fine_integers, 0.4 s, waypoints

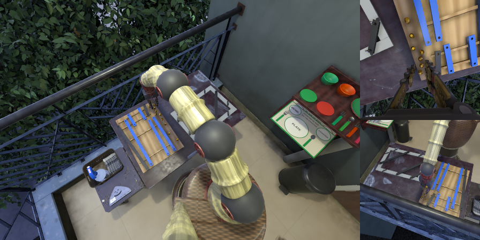R 598 450 713, 0 0 -100, -42 91 0, 28. Base. Camera 40 204 1682, 42 4 -90, 10 -99 0
59799,45050,71327,6715,-30678,51,2837,0,0,0

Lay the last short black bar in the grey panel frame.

58598,52132,69839,7586,-30469,-66,2838,14,-9,0
